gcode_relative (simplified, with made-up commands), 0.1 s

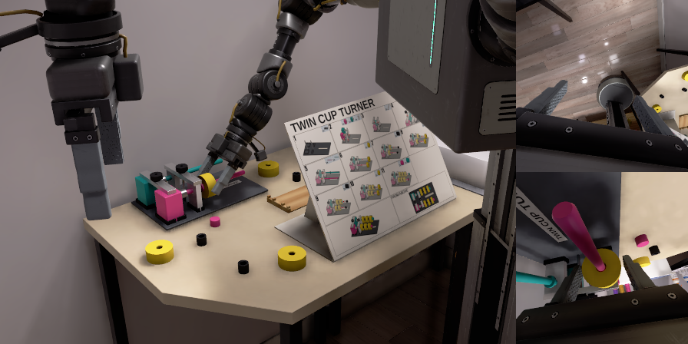R 459 -418 61, 60 37 -71, -52 86 0, 68. L 560 333 439, 0 0 -100, 0 -100 0, 110. Camera 466 846 668, -9 -90 -42, -99 12 -4

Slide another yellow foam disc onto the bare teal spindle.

T1 G91 G1 X-4.1 Y-2.7 Z7.1 A-0.4 B0.8 C0.4 S79.6
